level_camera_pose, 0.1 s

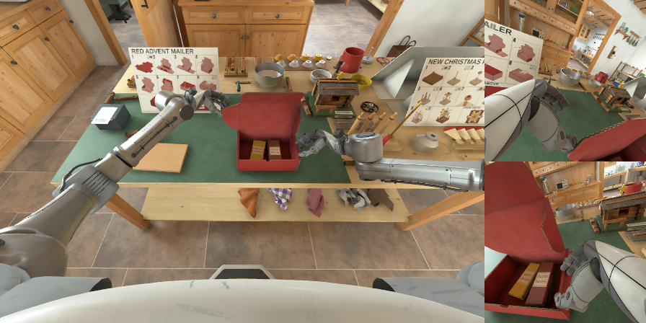R 231 577 479, -72 70 2, 15 13 98, 46, tips 13 19 133, 25 81 136, 6 80 135, -11 82 132. L -67 506 636, 82 58 0, -1 0 -100, 59, tips 12 -13 134, 25 -89 135, 6 -89 135, -12 -89 131. Base. Head 0 54. Camera 1429, 0 81 58, 100 0 0
R558644370428570502515513598046t500500500i500500500m500500500r500500500 L483627409582558500499500400059t500500500i500500500m500500500r500500500 B500500500 E500500

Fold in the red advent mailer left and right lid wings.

R557649370429571502515511598046t500501501i500501500m500502501 L483627407582558500500500400060
